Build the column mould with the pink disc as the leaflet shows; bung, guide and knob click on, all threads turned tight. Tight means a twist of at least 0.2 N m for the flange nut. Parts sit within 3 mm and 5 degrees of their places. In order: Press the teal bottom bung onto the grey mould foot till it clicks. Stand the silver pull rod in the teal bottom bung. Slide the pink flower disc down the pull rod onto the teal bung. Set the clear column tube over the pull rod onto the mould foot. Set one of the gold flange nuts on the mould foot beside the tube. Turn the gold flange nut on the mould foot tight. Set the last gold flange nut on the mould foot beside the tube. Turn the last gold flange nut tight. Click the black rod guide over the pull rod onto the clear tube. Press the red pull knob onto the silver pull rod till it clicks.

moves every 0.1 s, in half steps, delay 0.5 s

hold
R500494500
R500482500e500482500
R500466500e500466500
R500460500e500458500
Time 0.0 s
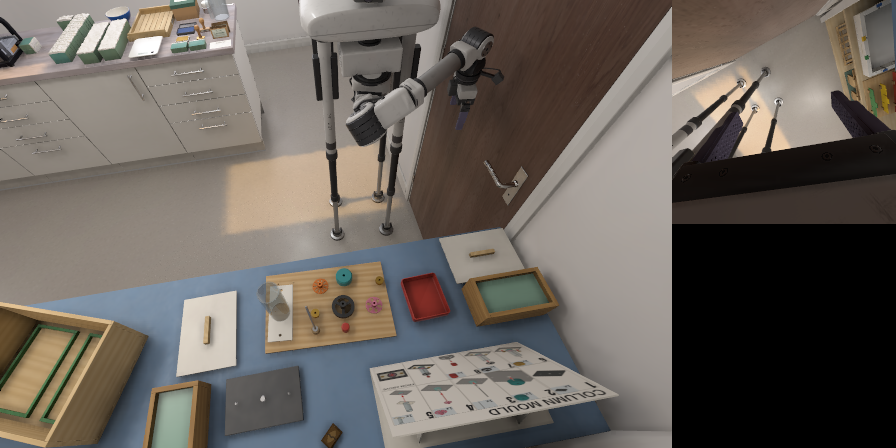C556 R592668468504600504495504400110e515637422

R500468500e500466500
R500484500e500480500
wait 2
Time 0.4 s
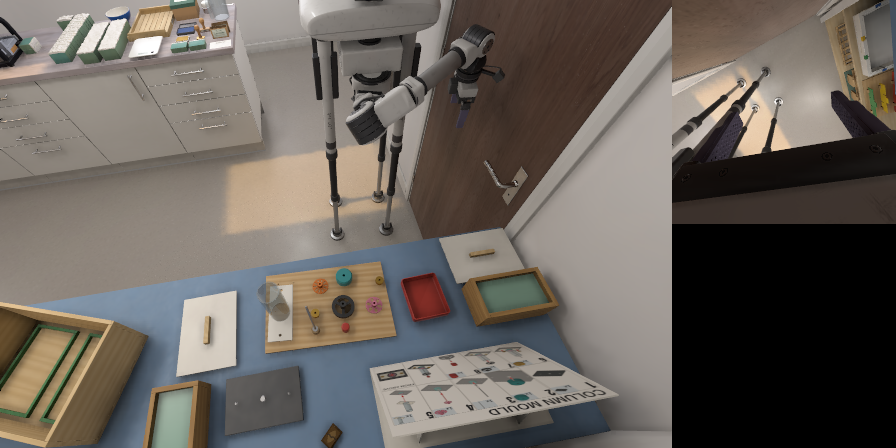C556 R592665468504600504495504400110e515636422

hold
hold
hold
B501499500
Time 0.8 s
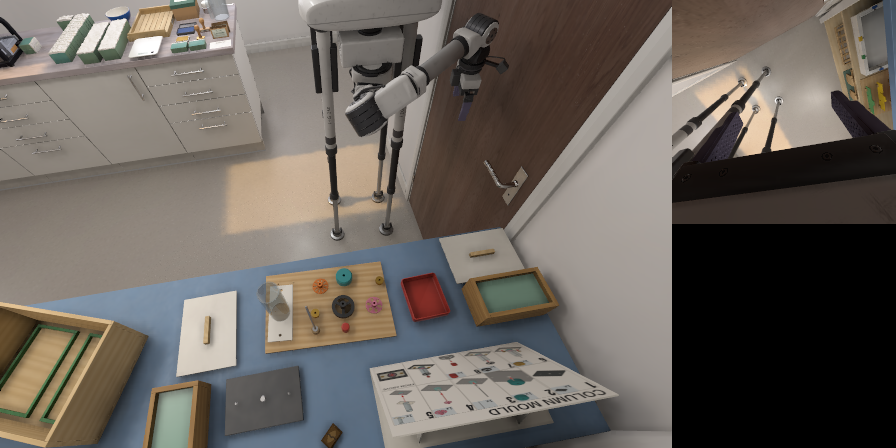C556 R592660468504600504495504400110e514629422

B502496500
B503492501
B505489501
B506486501
B508482501
B509479501
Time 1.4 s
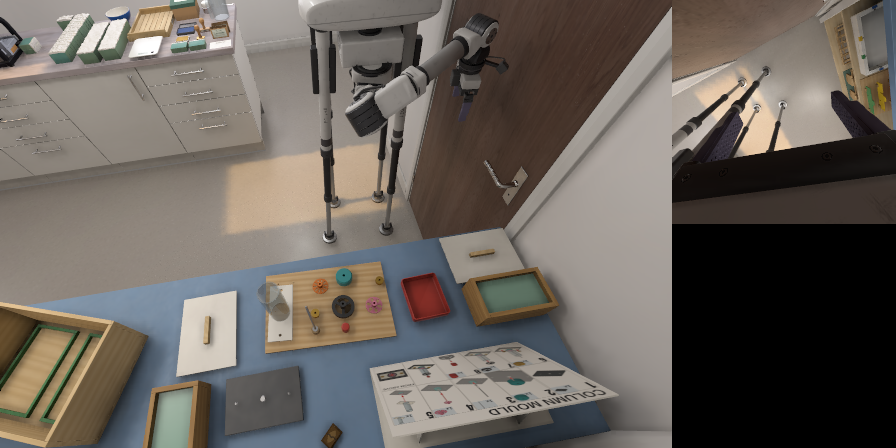C556 R591660468504600504495504400110e514629422

B511476501
B512474502
B513471502
B514468502
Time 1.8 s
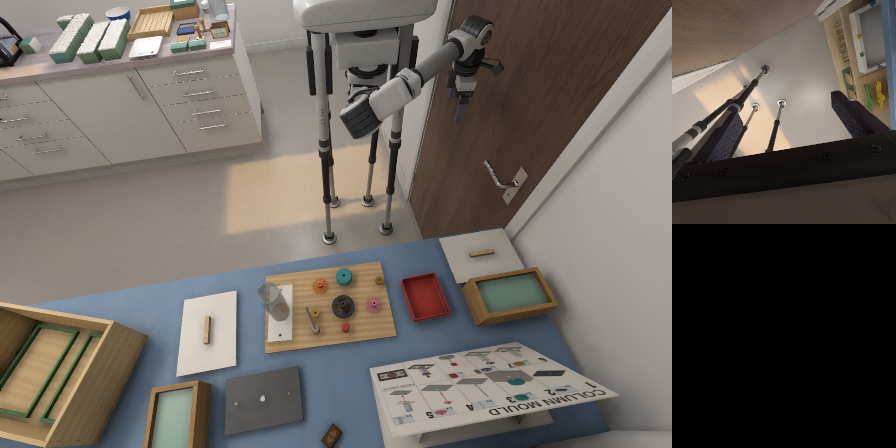C556 R587660466504600504496504400110e511629420

B516465502
B517463502
B518461503
B518459503
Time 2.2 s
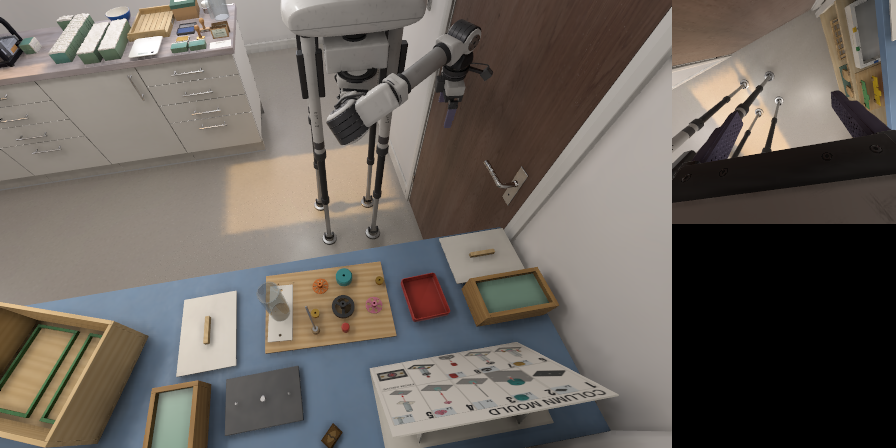C556 R578660461504600504496504400110e502629415

B519458503
B520456502
B521455503
B521454503
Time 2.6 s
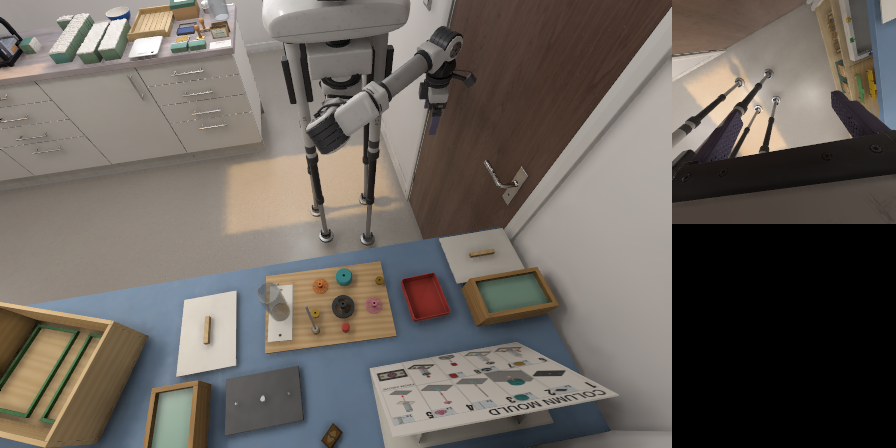C556 R564660453504600504497504400110e490629407

B521453503
B521452503
B522452503
B522452503
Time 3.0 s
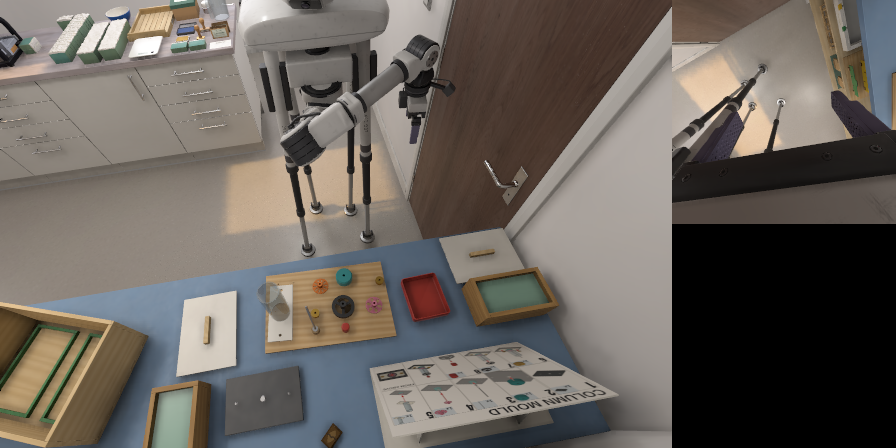C556 R549660444504600504497504400110e474629398

B522452503
B521452503
B521453503
B521454503
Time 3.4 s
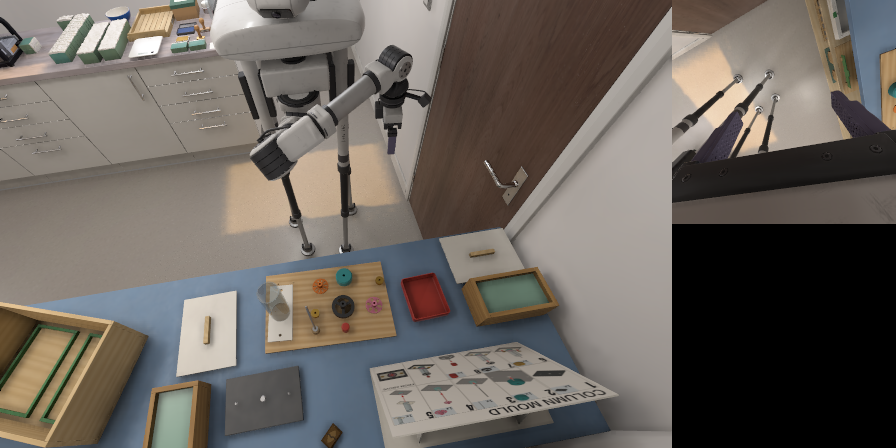C556 R531660434504600504498504400110e457629387

B520456503
B519457503
B519458503
B518460502
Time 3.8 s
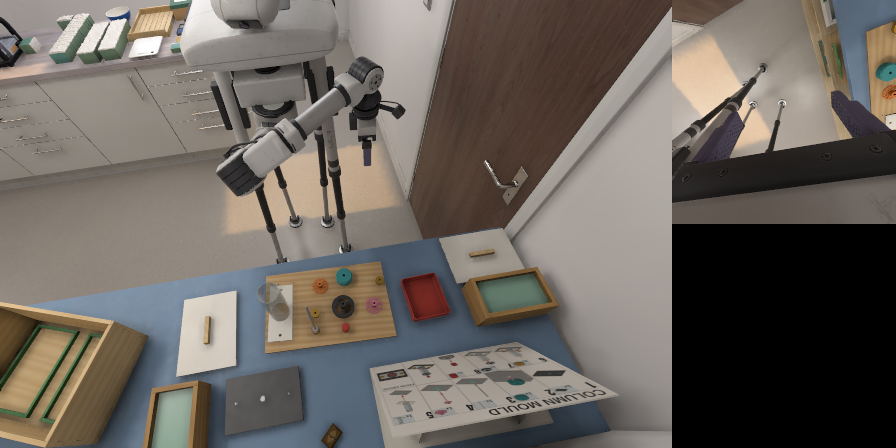C556 R513660424504600504499504400110e440629376

B517462502
B516464502
B516466503
B514469502
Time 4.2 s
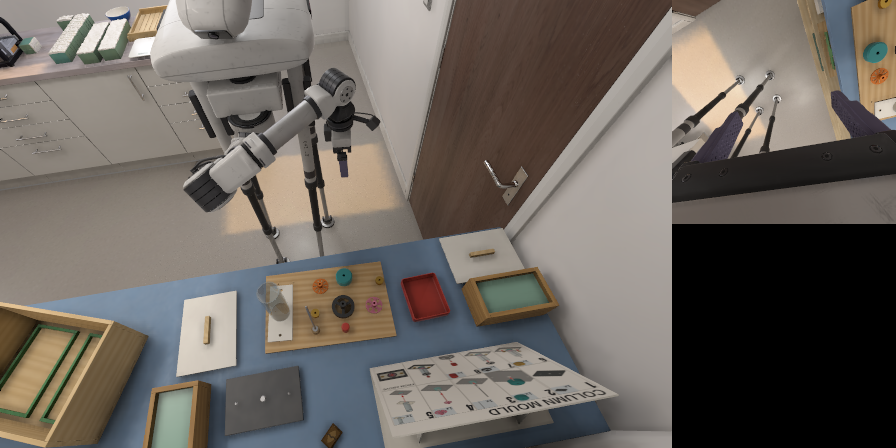C556 R497660414504600504500504400110e424629366

B513472502
B511474501
B510477501
B509480501
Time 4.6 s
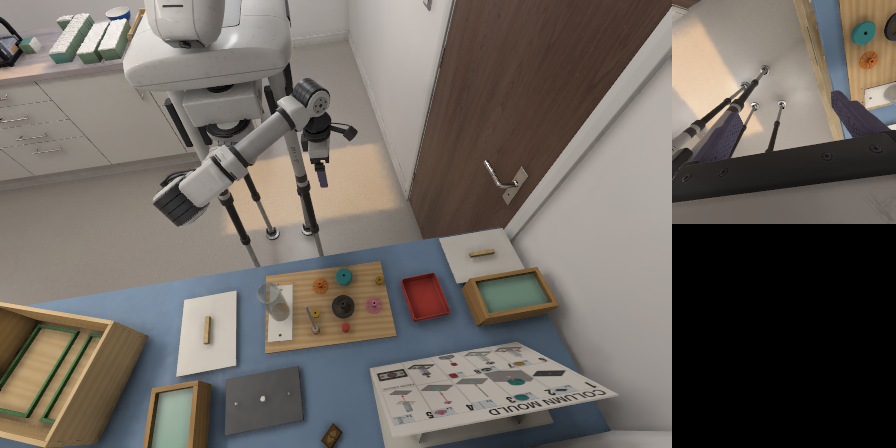C556 R483660406504600504501504400110e410629357

B508484501
B506487501
B504490501
B503494501
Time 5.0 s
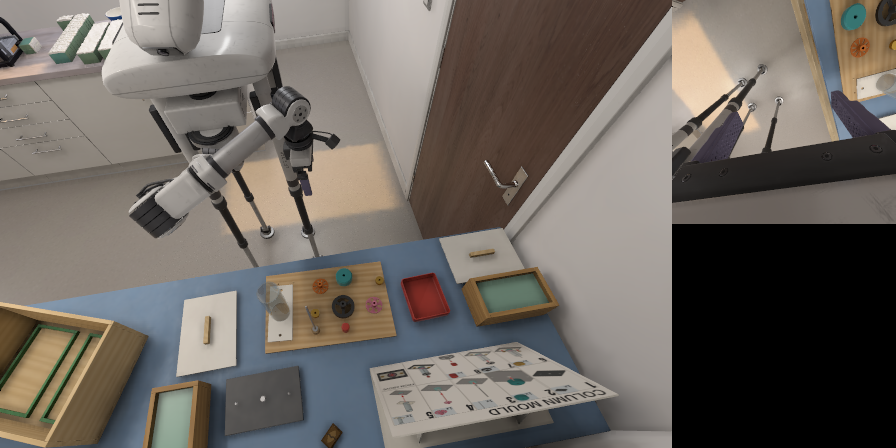C556 R473660400504600504501504400110e400629350

hold
hold
hold
hold
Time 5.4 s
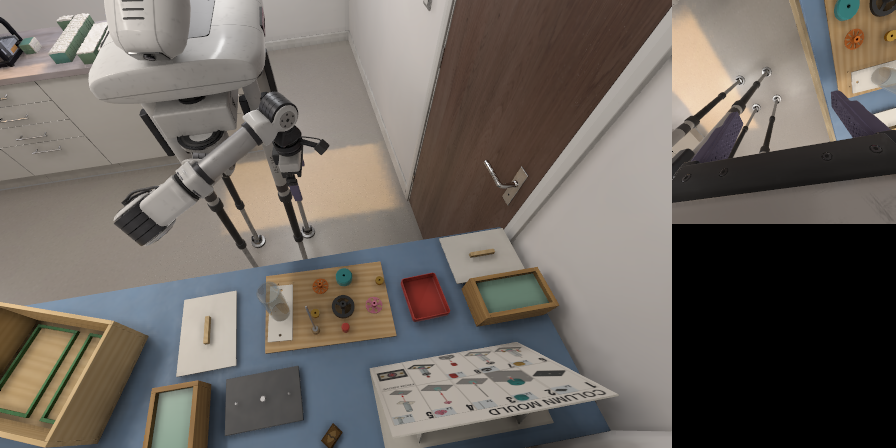C556 R467660396504600504501504400110e394629346

hold
hold
hold
hold
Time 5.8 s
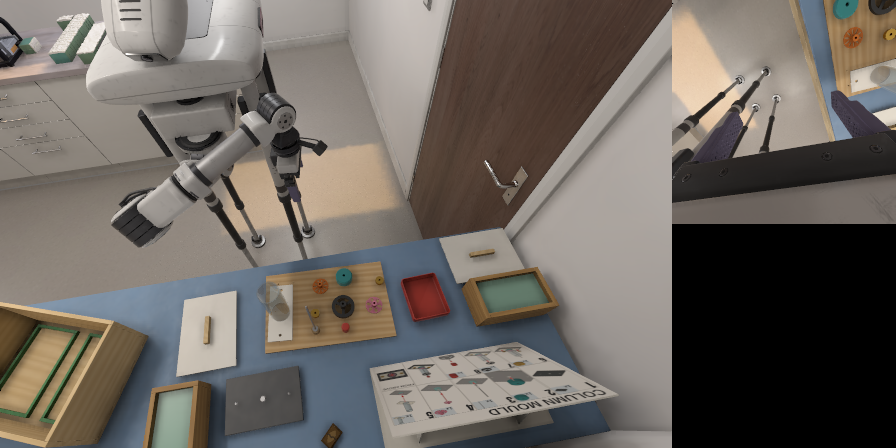C556 R467660395504600504502504400110e392629345

R505502491499506497500
R523510465497520493500
R546520423495540485500e480514495
R561530378492560479500e467522492
R560538340488572474500e457526493
R547540323484576472500e453524497
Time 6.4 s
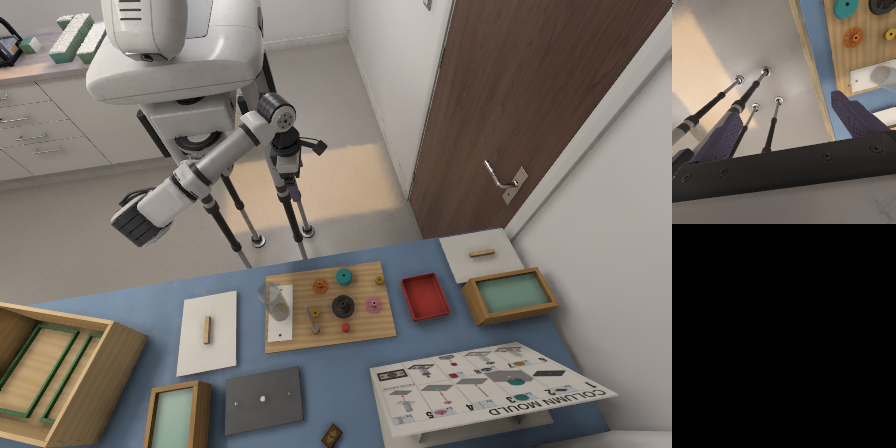C556 R467660395504600504502504400110e392629345

R528538331482568475500e457524498
R511530364485552482500
R502518415490530489500
R499506462494514494500
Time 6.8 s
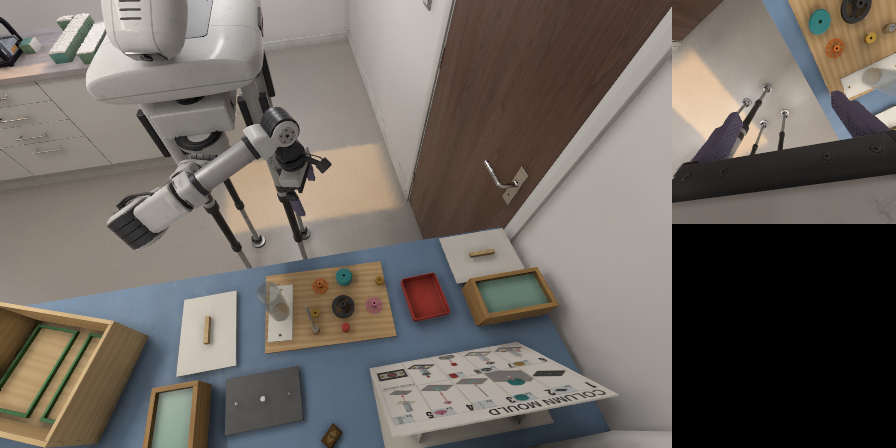C556 R475664381513599499476502403110e389632344

hold
hold
hold
R505512503500498500460
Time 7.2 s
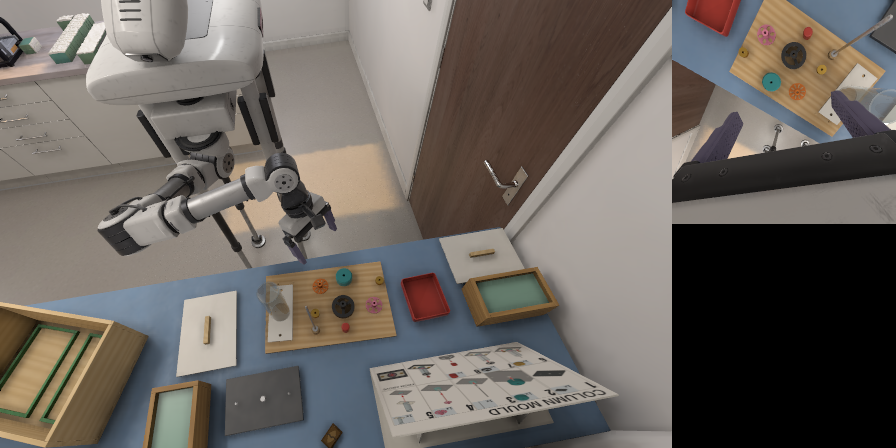C556 R481671349523595480435500424110e381636343

R512528507500496500460
R520554514502494501460
R525574517502494501500
R530590520503492502500
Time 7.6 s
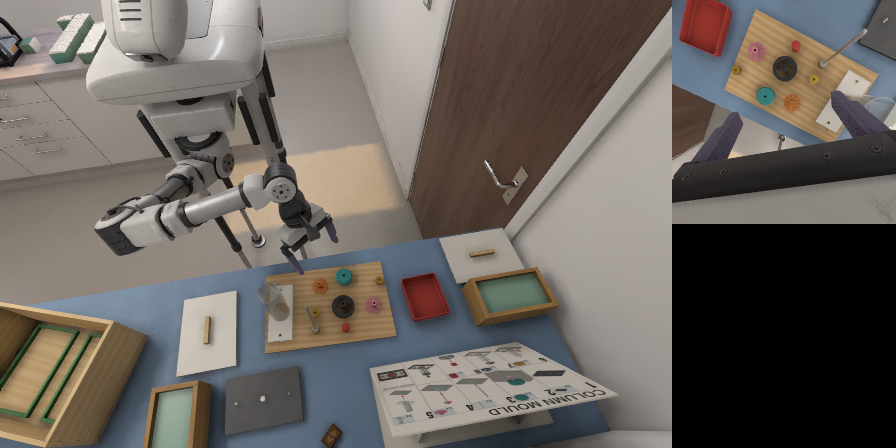C556 R481672344524594477431500428110e379636344

R532596521503492502470
R533598522501492503500
R533596522501492503500
R530592520502492501500e538550487
